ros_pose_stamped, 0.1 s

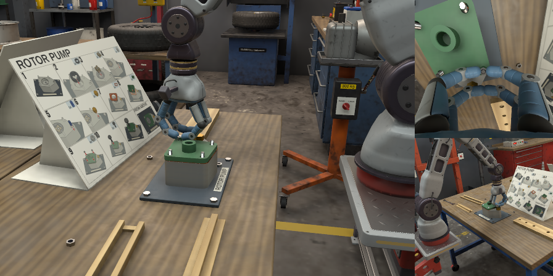R 765 -29 76, 1 0 -100, 97 -25 1, 8, tips 18 -12 130, 18 12 130, -18 6 128, -18 -6 127. Base. Camera 554 849 405, 16 -92 -34, -98 -18 1
pose: {position: {x: 0.7651, y: -0.0293, z: 0.0755}, orientation: {x: 0.790, y: 0.612, z: 0.003, w: 0.003}}
gripper: {position: 0.0077}
thumb: {thumb_x: 0.0180, thumb_y: -0.0121, thumb_z: 0.1305}
index: {index_x: 0.0184, index_y: 0.0116, index_z: 0.1301}
middle: {middle_x: -0.0184, middle_y: 0.0061, middle_z: 0.1278}
ring: {ring_x: -0.0184, ring_y: -0.0056, ring_z: 0.1273}
base: {forward: 0.0000, left: 0.0000, turn_left: 0.000}

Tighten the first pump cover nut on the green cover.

pose: {position: {x: 0.7568, y: -0.0226, z: 0.0745}, orientation: {x: 0.927, y: 0.375, z: 0.004, w: 0.000}}
gripper: {position: 0.0000}
thumb: {thumb_x: 0.0180, thumb_y: -0.0071, thumb_z: 0.1275}
index: {index_x: 0.0184, index_y: 0.0046, index_z: 0.1270}
middle: {middle_x: -0.0184, middle_y: 0.0041, middle_z: 0.1268}
ring: {ring_x: -0.0184, ring_y: -0.0034, ring_z: 0.1260}
